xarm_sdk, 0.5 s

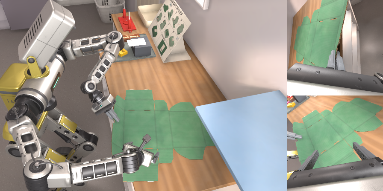R 530 -222 890, 18 72 -67, 95 -30 -6, 110. L 379 -32 843, 63 -27 -73, -77 -8 -63, 3. Base. Camera 567 -842 1817, -5 71 -70, 100 9 2
right.set_servo_cartesian([529.8, -221.5, 890.5, -175.0, -48.0, 68.9])
right.set_gripper_position(850)
left.set_servo_cartesian([379.5, -32.0, 842.5, -139.2, -14.9, -96.7])
left.set_gripper_position(22)
base.move(0.0, 0.0, 0.0)

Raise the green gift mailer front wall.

right.set_servo_cartesian([556.9, -246.6, 873.0, -146.3, -53.8, 33.2])
left.set_servo_cartesian([366.8, 4.8, 846.0, -145.8, -16.5, -107.8])
left.set_gripper_position(0)
